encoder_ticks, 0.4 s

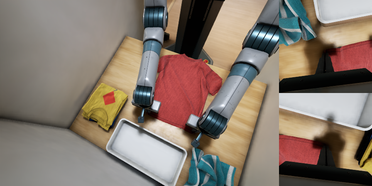R joints 29 -8 -5 61 -5 -89 11, 639 -125 15, 0 0 -100, -5 -100 0, 2. L joints 35 0 -23 53 13 -87 7, 666 131 20, 0 0 -100, -18 -98 0, 3. Torso joints 930. Camera 789 -23 812, -27 -21 -94, -31 94 -12
2373,1955,1996,2738,1994,1030,2169,2,2451,2047,1791,2652,2192,1064,2133,3,930

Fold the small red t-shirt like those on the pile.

2372,1955,1996,2750,1992,1017,2170,1,2452,2046,1791,2651,2192,1064,2133,0,930
